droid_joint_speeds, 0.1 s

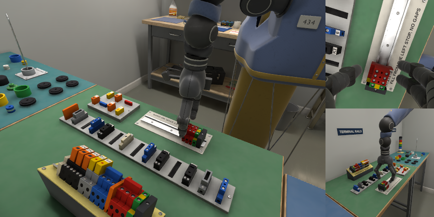R joints -32 127 13 133 -51 7 -24, 529 -436 72, 1 0 -100, -100 10 -1, 69, tips 0 -46 177, 15 45 178, -15 45 178. Torso joints 629. Camera 983 -429 418, -81 -15 -56, -21 98 5

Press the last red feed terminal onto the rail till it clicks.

[-0.12, 0.08, 0.07, -0.26, 0.04, 0.13, -0.12, 0.55, 0.000, 0.000, 0.000, 0.000, 0.000, 0.000, 0.000, 0.000, 0.000, 0.000]
